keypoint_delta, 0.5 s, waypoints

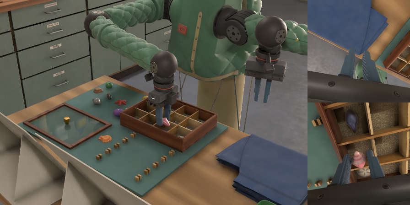R 33 745 1252, 0 100 0, 64 0 77, 32. L 328 591 1123, 0 100 0, -92 0 40, 16. Base. Camera 822, 0 48 88, 100 0 0

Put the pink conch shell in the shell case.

R500538501503501503497501497 L500500500 B500500500
